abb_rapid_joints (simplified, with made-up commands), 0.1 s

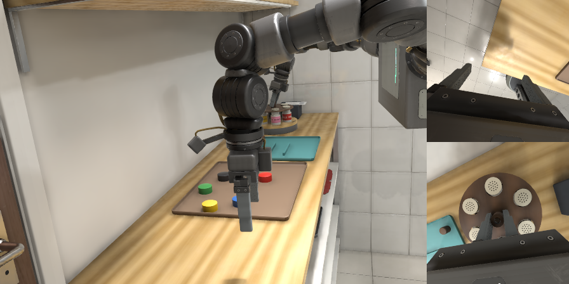R joints 99 74 -107 57 -64 6 93, 509 -750 128, 33 -10 -94, -31 -95 0, 23. L joints 130 59 -143 93 -72 19 117, 480 540 182, 0 0 -100, 0 -100 0, 110. Torso joints 766. Base. Camera 382 1220 504, 21 -94 -27, -98 -19 -10
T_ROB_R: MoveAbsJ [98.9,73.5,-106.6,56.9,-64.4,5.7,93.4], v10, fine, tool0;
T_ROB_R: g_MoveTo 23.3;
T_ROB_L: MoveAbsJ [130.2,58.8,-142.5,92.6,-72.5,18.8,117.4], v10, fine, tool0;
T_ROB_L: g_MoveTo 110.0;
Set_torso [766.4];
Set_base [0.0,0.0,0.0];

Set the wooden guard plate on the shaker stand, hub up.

T_ROB_R: MoveAbsJ [96.4,73.5,-106.4,56.9,-62.1,6.1,94.0], v100, fine, tool0;
T_ROB_R: g_MoveTo 0.0;
